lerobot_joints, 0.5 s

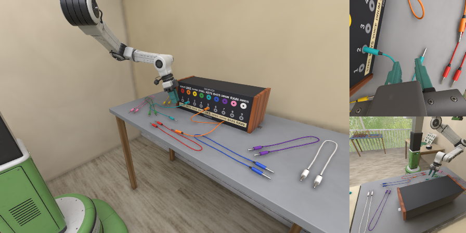R joints -45 64 110 112 -56 -66 -7, 671 -180 953, 12 -28 -95, -93 -38 0, 30. Torso joints 600. Base. Camera 4 -770 1289, 67 60 -45, 66 -75 -3
{"j1.pos": -44.6, "j2.pos": 63.6, "j3.pos": 109.7, "j4.pos": 112.4, "j5.pos": -55.7, "j6.pos": -65.9, "j7.pos": -6.9, "grip.pos": 32, "t1.pos": 600.3, "forward.pos": 0.0, "left.pos": 0.0, "turn_left.pos": 0.0}

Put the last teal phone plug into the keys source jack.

{"j1.pos": -41.4, "j2.pos": 67.0, "j3.pos": 117.0, "j4.pos": 108.1, "j5.pos": -64.1, "j6.pos": -59.8, "j7.pos": 21.2, "grip.pos": 32, "t1.pos": 600.2, "forward.pos": -0.1, "left.pos": 0.0, "turn_left.pos": 0.0}
